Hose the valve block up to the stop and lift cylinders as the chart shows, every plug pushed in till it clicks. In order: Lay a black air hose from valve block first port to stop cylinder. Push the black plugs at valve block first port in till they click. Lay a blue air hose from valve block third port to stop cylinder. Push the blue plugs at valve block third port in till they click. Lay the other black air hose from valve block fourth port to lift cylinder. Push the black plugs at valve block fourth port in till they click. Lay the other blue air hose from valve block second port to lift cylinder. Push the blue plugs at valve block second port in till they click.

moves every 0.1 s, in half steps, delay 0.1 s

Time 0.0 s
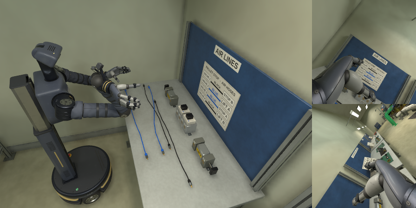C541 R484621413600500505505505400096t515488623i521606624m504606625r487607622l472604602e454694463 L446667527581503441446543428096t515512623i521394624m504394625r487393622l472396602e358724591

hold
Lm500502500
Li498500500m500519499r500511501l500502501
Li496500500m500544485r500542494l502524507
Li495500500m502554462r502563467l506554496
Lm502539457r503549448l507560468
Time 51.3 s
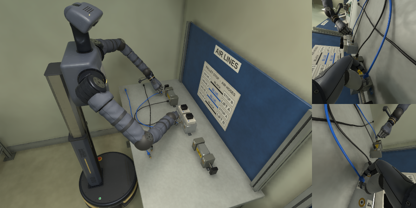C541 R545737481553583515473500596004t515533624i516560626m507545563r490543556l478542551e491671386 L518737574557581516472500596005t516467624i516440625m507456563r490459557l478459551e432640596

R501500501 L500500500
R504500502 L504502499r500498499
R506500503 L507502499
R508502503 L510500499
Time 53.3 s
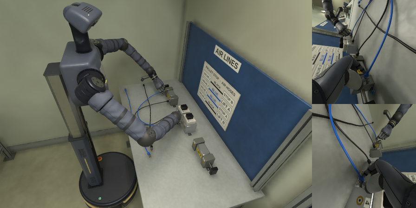C541 R549737482549586516469500595002t516535624i516560626m507545563r490543556l478542551e494669390 L522736575553583513476500597003t517466624i516441625m507455562r490457556l478458551e439639593

hold
hold
Lt501472487
Rt502528488i506471486 Lt500475489i505527487
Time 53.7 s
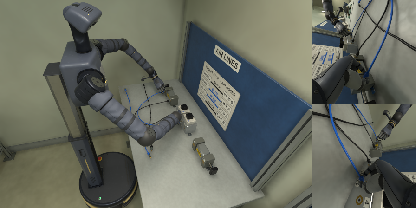C541 R549737482549586516469500595002t516535624i516560626m507545563r490543556l478542551e495669390 L522737575553584513476500597003t517466624i516441625m507455562r490457556l478458551e439639593

R510500502t500513496i502486496 L508500503t500488496i502513496
R504500502t500499500i500501500 L504500502t500501500i499500500
R500500500t500498500i500502500 L500500500t500502500i499498500
R499502499500502497500t500498500i500503500 L497500500500498497500t500502500i500498500
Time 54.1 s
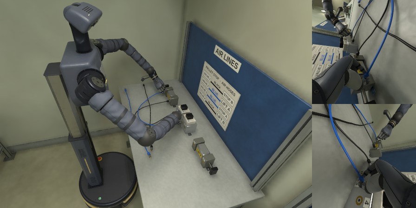C541 R549737482549586516469500595005t517533624i515562626m507545563r490543556l478542551e494669390 L522736575553583513476500597006t517468624i515439625m507455562r490457556l478458551e439638594

R492504497500502497500t500497500i500503500 L492502497502498496500
R483504496502502496500t500499500i500500499 L485504495502496496500t498500501m500501505r500502505l500502504
R480504496502504496500i500498500m500500502r500499502l500499501 L480504493502496496500t498496500i500505499m500501511r500503510l501503508
R480504496502504496500t499502500i500497500m500499508r500498507l501498506 L479504495502496496500t500488497i502513496m500501508r500502506l501502505
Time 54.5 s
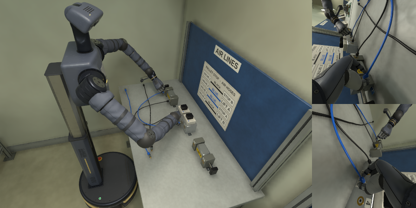C541 R547738481552584515471500596008t516531624i516563626m507545563r490543556l478542551e493670387 L520737575556582516473500596006t516468624i516438625m507456568r490459561l478460555e435639595

R489502497t498505500i500495500m500499511r500497510l501497509 L486504497t502479492i504522491m500500501r500499500l501500500
Rt499505500i501493500 L497500500t502481492m500500497r500500497
Rt500505500i501494500 Lt500491497i501509497m500500497r500500497l501499498
Rt500502499i500497499 L499500499t499498499i499503499m500500497r500500497l500500498
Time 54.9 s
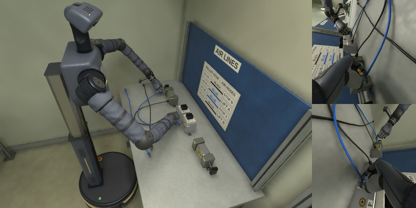C541 R545738481553583515472500596001t515535625i516558626m507544574r490540566l479539560e492670386 L518738574556581516472500596000t517462623i518445624m507456569r490459561l479460555e433640596

R500500500t500511496i501490496m500500498r500501498l500501498 Lt499499500i499502500m500500497l500499498
R501500501t502518493i503483493m500500497r500500497l501500497 L501500501t499498500m500500499r500499499
R504500502t502521492i504480491m500500497l501500497 L506500503r500499501l500500501
R508498500t502522491i504478490m500500497r500500497l501501497 L508500503t500496499i501504499m500500501
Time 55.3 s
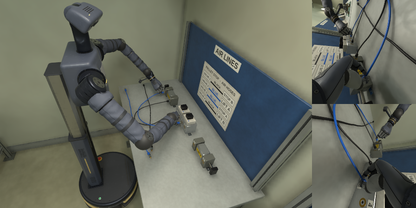C541 R545738481553584515472500596000t517538624i519555625m507544571r490540563l479539557e492670386 L518737574556581516472500596000t516463624i516444624m507456567r490458559l479459554e433640596

R513498502t502522491i502479490m500500497r500500497l501500497 L513498505m500500501
R517498504t501524489i501477488m500500497r500500497l500500498 L517498506t500495499i501505499m500500501
R525496504t503525489m500500497r500501497l500500498 L522498510t499494498i500506498
R531496504m500500497r500501497l500500498 L526498511t499492498i500507498
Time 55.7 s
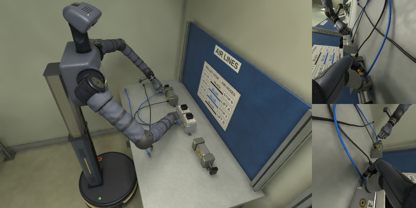C541 R545738481552584515471500596000t516539623i517553624m507544567r490540560l479540554e492670387 L518737575556581516473500596000t517463624i517445624m507456568r490458560l479460555e434640595

R534496504m500500497r500501497l500501498 L532498511t499491497i500508497
R538496506m500500497 L536498513t499490497i501509497
Rr500501498l500501499 L535498514t499488496i501511496
R534498507i503477488m500501498l500501499
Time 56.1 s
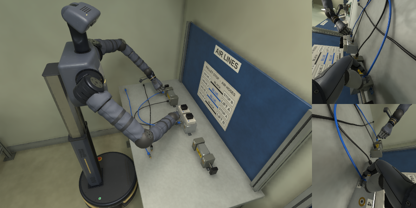C541 R547738481552584515471500596000t516539623i518553624m507544564r490541557l478541552e493670389 L519737575555582515473500596000t518463624i517445624m507456568r490458560l479460555e436640594

Rr500501499 L532500514
Rr500502499 Lt498490497i501509497m500500499
Lt498495499i501504499m499500500
L532498514m500500501r500501501
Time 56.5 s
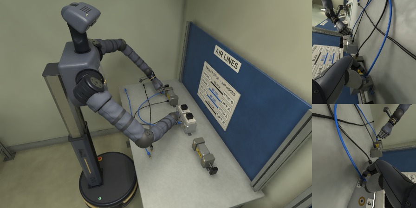C541 R547738481552584515471500596000t516539623i518553624m507545563r490543556l478541551e493670389 L519737575555582515473500596000t518463624i517445624m507456567r490458560l479460555e436640594

L532498511
L532498511
L534498510m500500502r499500501l500500501
L528500510
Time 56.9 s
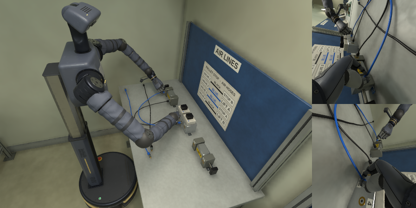C541 R547738481552584515471500596000t516539623i518553624m507545563r490543556l478541551e493670389 L521736575556582516473500596000t520464624i517444625m507456569r490459561l478460555e437640594

L528500510
hold
hold
R520498504 L520500507
R510498502e502494493 L510500502r500500501l501500501
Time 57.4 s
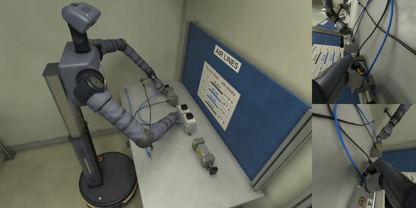C541 R547738481552584515471500596000t516539623i518553624m507545563r490543556l478541551e493670388 L521736575556582516473500596000t520464624i517444625m507456570r490459562l478460556e436640594

R506500503t501516493i501484493m500499503r500499502l500500501 L504500502t495498499i499501499m500500501r500500502
R501500501t500501499i499500499m500498507r500499504l500499503 L503500500t495504499i498495500m500500503l500500502
R500498500501502499500t500490501i498511501m500499507r500498508l501498507 L500498500t496508500i498491501m500501503r500501503
R500498500t500488501i498513501r500499505l501499504 L499498499t497508500i499490501m500500502r500501503l500500502
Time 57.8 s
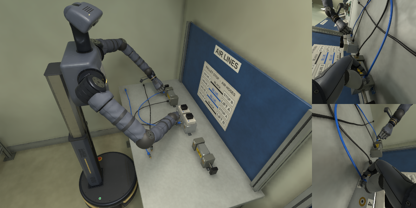C541 R546738481553584515472500596000t516537623i516557624m507543569r490542560l478540555e493669387 L521736574556581516472500596005t516468624i516440625m507457573r490459564l478460558e435639595

R496496498t499488501i498513501m500500502 L496496498m499500502r500500502
R490492495t499495500i499505500m500500502r500500502l500500502 L492492497i500498500r500500501
R483480494500506500500t500499500m500500502l500500502 L485480498500494500500l501501501
R476468492500516500500t500501500i500498500m499500502 L479468500500486500500
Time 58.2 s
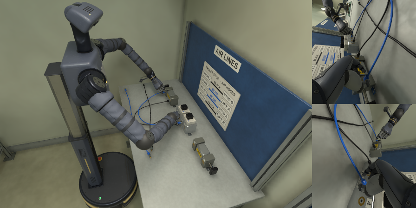C541 R545736480553583514474500597014t515526624i515567625m507544572r490541564l478540558e491669385 L519734574556581517471500596013t515473624i515434625m506457575r490460566l478460559e432637597

R470462484500526500500m499500502r500499501l500500501 L471462504500476500500
R466460477500532500500m500500502r500499501 L467464508500470500500t500499500
R466466474500536500500r500499501 L467472514499468499500
R467476473500538500500 L469478520499468499500
